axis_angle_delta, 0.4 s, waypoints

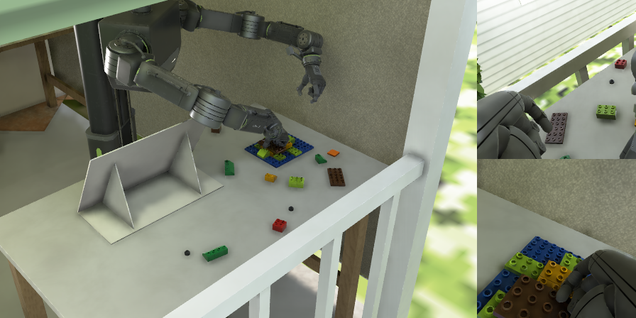R 468 57 33, -31 21 -93, 55 84 1, 11, tips 15 22 89, 15 54 89, 5 37 62, -8 34 55, -18 33 49. L 571 101 203, -26 -27 -93, -71 71 0, 35, tips 13 -7 93, 13 -72 94, 5 -36 62, -8 -34 55, -18 -33 50. Base. Camera 785 -1612 1077, -21 81 -55, 97 25 0

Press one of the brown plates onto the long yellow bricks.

right position: -0.1 0.1 -1.8; rotation: -0.78 0.56 0.28 0.3; gripper: 0.6; thumb: 0.0 0.4 0.0; index: 0.0 -0.2 0.1; middle: 0.0 0.0 -0.4; ring: 0.0 0.0 -0.4; little: 0.1 0.0 -0.3
left position: 0.1 0.0 -0.1; rotation: -0.06 1.00 0.03 0.1; gripper: 3.5; thumb: 0.0 0.0 0.0; index: 0.0 -0.1 0.0; middle: 0.0 0.0 0.0; ring: 0.1 0.0 0.0; little: 0.0 0.0 0.0
base: 0.0 0.0 0.0
